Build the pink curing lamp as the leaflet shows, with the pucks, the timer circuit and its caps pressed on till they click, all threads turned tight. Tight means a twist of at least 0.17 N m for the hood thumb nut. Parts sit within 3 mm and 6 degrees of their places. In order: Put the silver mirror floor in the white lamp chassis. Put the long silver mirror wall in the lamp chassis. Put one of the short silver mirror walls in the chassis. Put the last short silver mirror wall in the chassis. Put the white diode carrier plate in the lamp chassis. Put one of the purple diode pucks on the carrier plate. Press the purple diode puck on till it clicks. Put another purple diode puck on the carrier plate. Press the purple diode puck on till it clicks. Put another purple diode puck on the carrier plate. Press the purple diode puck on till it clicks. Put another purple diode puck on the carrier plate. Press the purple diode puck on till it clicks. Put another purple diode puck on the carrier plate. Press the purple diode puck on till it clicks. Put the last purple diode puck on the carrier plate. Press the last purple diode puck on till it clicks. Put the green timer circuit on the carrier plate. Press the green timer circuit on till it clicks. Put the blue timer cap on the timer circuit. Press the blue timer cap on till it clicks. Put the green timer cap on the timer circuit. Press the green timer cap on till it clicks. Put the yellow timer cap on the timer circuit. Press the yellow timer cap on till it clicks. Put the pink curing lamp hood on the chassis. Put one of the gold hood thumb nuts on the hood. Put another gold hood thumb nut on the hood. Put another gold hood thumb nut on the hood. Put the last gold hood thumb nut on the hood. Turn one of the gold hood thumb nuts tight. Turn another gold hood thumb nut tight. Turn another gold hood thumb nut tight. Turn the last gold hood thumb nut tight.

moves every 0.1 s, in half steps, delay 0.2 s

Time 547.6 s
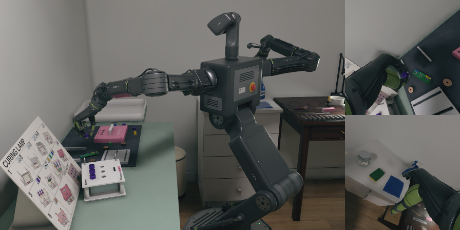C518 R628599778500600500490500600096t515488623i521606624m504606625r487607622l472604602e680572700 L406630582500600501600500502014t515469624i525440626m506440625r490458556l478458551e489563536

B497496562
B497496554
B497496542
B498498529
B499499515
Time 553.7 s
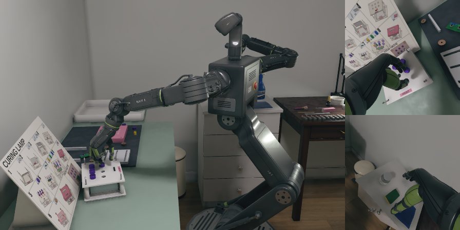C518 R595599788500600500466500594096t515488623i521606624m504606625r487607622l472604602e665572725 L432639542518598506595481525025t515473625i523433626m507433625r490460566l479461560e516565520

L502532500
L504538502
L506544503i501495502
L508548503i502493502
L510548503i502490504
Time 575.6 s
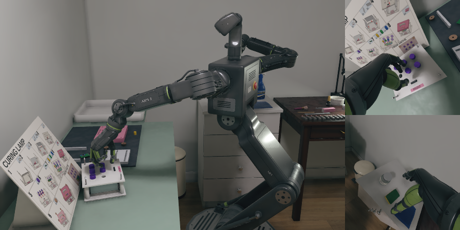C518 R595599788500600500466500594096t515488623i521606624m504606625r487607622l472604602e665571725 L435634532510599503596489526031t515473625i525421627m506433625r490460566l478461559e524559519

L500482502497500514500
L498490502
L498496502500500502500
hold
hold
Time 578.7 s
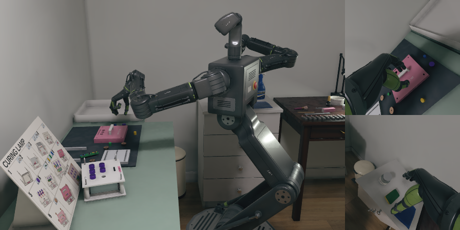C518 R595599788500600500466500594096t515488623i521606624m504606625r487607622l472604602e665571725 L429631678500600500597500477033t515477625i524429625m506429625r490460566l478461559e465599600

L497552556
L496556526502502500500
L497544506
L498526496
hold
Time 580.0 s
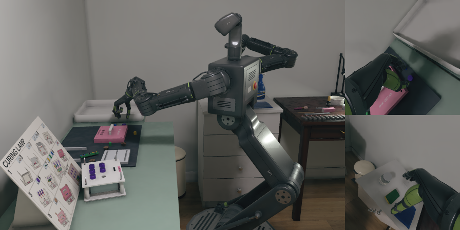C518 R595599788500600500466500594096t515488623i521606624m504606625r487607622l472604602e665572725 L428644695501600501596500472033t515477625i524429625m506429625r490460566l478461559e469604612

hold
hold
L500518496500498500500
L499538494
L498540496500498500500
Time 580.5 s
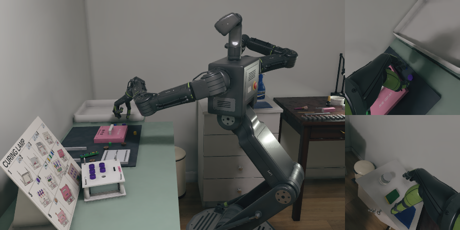C518 R595599788500600500466500594096t515488623i521606624m504606625r487607622l472604602e665572725 L429646695501600501596500472033t515477625i524429625m506429625r490460566l478461559e469604611

L500530498
L500526498
L500522498
L500512498
hold
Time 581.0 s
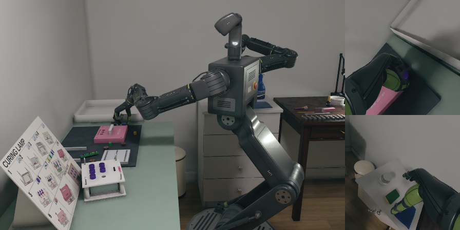C518 R595599788500600500466500594096t515488623i521606624m504606625r487607622l472604602e665572725 L428655694501600501596499473033t515477625i524429625m506429625r490460566l478461559e471609612

hold
Lt500493500i500505500m500505500
hold
Lt500493500i500505500m500505500
Lt500494500i500505500m500505500
Lt500495500i500505500m500505500
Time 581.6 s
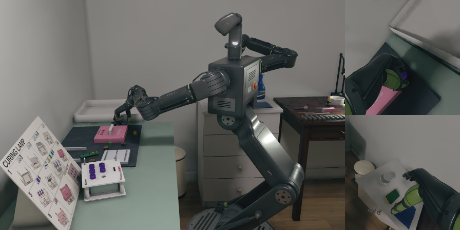C518 R595599788500600500466500594096t515488623i521606624m504606625r487607622l472604602e665572725 L429655695501600501596500473023t515472625i524433625m506434625r490460566l478461559e471609612

Lt500494500i500506500m500505500
Lt500499499i500500499m500505500
Lt501495498i500503499m500501499
Lt501490497i499505499m500502499r500500499l501500499
Lt501486496i499506499m500503498r500500497l501500497
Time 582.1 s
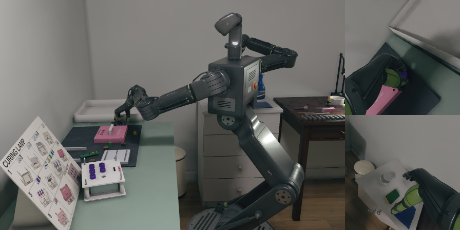C518 R595599788500600500466500594096t515488623i521606624m504606625r487607622l472604602e665572725 L428655694501600501596500473016t515469625i524436626m507439626r490460566l478461559e471609612

Lt501490497
L500494498r500500497l501500497
L500486498r500500497l501500498
L500470498t502490498l500500498
L500458498i499506498m499504498r500500497l500500498e490474499
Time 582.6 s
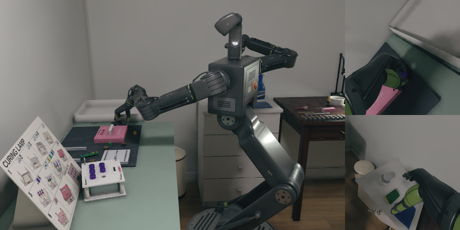C518 R595599788500600500466500594096t515488623i521606624m504606625r487607622l472604602e665572725 L429655694501600501596500473015t514467624i524437626m507439625r490460562l479461556e471608611

L500442498l500500498
L500430498t502489497r500499497l500499498
L500428498i499507498l500499498
L500432498r500499498
L500446498r500499499l500499499
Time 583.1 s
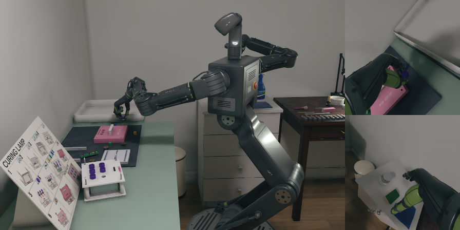C518 R595599788500600500466500594096t515488623i521606624m504606625r487607622l472604602e665572725 L429640694500600501596500473014t515467625i524436626m506439625r490460558l479460553e468601612

L502460498i498508498r500499499l500499499
L502480498t502489497r500499499l500499499
L500492498r499499499
Lr499499499
Lt502488496m500504499r500498499
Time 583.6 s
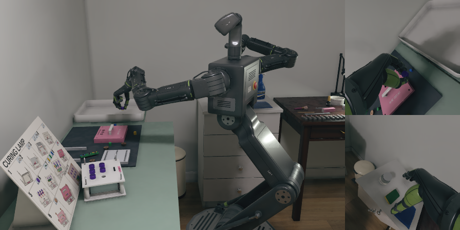C518 R595599788500600500466500594096t515488623i521606624m504606625r487607622l472604602e665572725 L429630694501600501596500473014t515467625i524436626m506439625r490458556l478458551e467597612

hold
hold
L501498466500496500500
L502498432500494500500
L502498404500492500500e491508413
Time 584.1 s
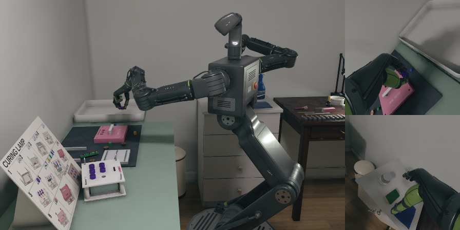C518 R595599789500600500466500594096t515488623i521606624m504606625r487607622l472604602e665572725 L429630692501600500597500474014t515466624i524436626m506439625r490457556l478458551e467598610

L504498386500490500500e495504397
L507498374500490500500
L507498370500490500500
L505498368500488500500
L505500368500488498500
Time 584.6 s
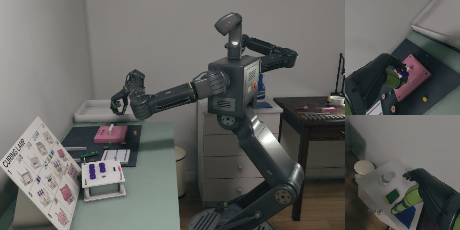C518 R595599788500600500466500594096t515488623i521606624m504606625r487607622l472604602e665572725 L429630661499600501599501483014t515466624i524436626m506439625r490457556l478458551e467600582

L505500368500488498500
L505500368498488498500t501489497i498509497e546472386
L505498370498488500500
L505498370500488500500
L505500370500490498500
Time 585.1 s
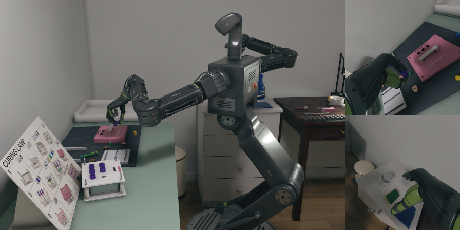C518 R595599788500600500466500594096t515488623i521606624m504606625r487607622l472604602e665572725 L431630625499600501600501495014t514467625i523437626m506440625r490457556l478458551e478594550

L503500370500490498500
L503498370500488500500
L505498370498488500500
L505498370498488500500
L503500370500488500500
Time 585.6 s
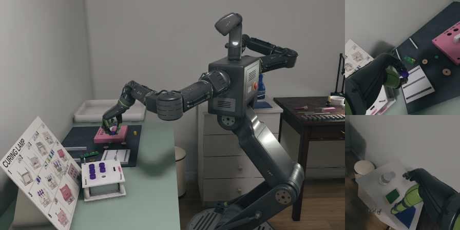C518 R595599788500600500466500594096t515488623i521606624m504606625r487607622l472604602e665572725 L432630589500600501600500505014t514467625i523437626m506440625r490457556l478458551e501578526

L503500370500488500500
L505500370500488500500e572448482
L505498372500488500500
L503498372500488500500
L503500374498488498500
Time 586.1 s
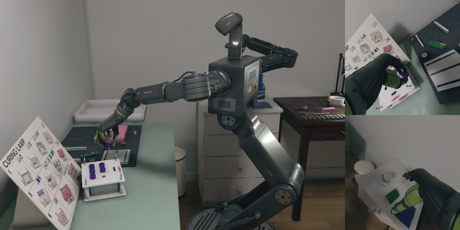C518 R595599788500600500466500594096t515488623i521606624m504606625r487607622l472604602e665571725 L433630553499600501599500516014t514467625i523437626m506440625r490457556l478458551e522561519

L504502380498488500500
L503508398500490500500
L503516424500494500500
L499526460
L499532490
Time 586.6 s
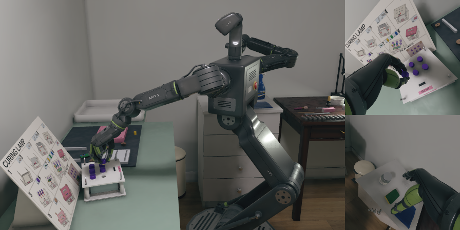C518 R595599788500600500466500594096t515488623i521606624m504606625r487607622l472604602e665571725 L434633523500600501597500525014t514467625i523437626m506440625r490457556l478458551e528556519

L498528502
L498520502
L500514502
L500512502
L498508502
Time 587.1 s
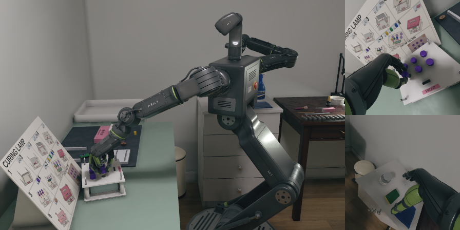C518 R595599788500600500466500594096t515488623i521606624m504606625r487607622l472604602e665571725 L434639522500600501597500526014t514467625i523437626m506440625r490457556l478458551e526558519

hold
L500500502
hold
hold
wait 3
L498500502
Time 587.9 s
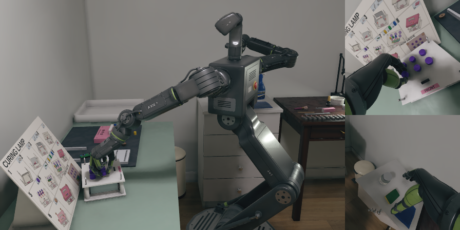C518 R595599788500600500466500594096t515488623i521606624m504606625r487607622l472604602e665571725 L434641522500600501597500525014t514467625i523437626m506440625r490457556l478458551e526558519

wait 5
L497498506
hold
hold
hold
L498500504
L497500506500498500500
hold
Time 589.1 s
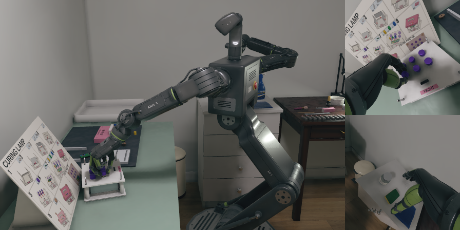C518 R595599788500600500466500594096t515488623i521606624m504606625r487607622l472604602e665571725 L434641522500600501597500526014t514467625i523437626m506440625r490457556l478458551e525558519

L498500504
L500504502
L500508502
L498508502
L498508502
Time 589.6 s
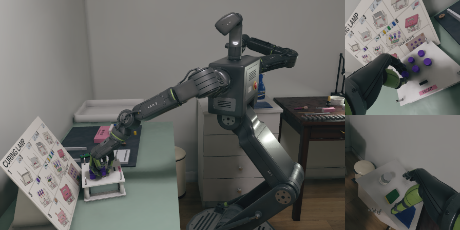C518 R595599788500600500466500594096t515488623i521606624m504606625r487607622l472604602e665571725 L434642523500600501596500526014t514467625i523437626m506440625r490457556l478458551e525559519

hold
hold
L498496502
L500488502
L500488502
